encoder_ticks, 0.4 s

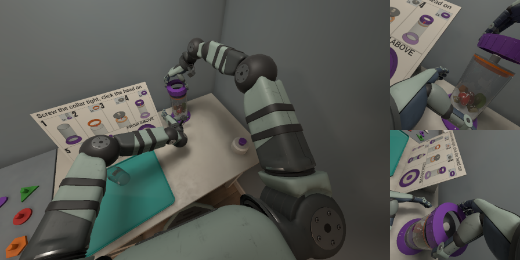R joints 119 10 17 47 -21 -52 -42, 671 -129 215, 0 0 -100, 54 84 0, 81, tips 13 -15 101, 17 93 102, 4 93 104, -10 91 102. L joints 86 -5 62 76 30 72 48, 625 -104 88, 74 -62 -26, -64 -76 1, 81, tips 13 31 89, 18 -110 90, 3 -111 91, -11 -111 88. Torso joints 669. Base. Head -20 54. Camera 125 -26 612, 55 -20 -81, -34 -94 0
3400,2164,2238,2583,1811,1454,1564,81,13,-15,101,17,93,102,4,93,104,-10,91,102,3030,1992,2749,2915,2384,2871,2598,81,13,31,89,18,-110,90,3,-111,91,-11,-111,88,669,0,0,2048,1820,2663

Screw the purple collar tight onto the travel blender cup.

3401,2164,2238,2583,1810,1454,1564,81,10,0,104,16,81,106,5,82,106,-9,84,104,3029,1962,2729,2837,2354,2821,2589,81,13,27,94,18,-102,96,3,-104,97,-11,-103,94,669,0,0,2048,1820,2662
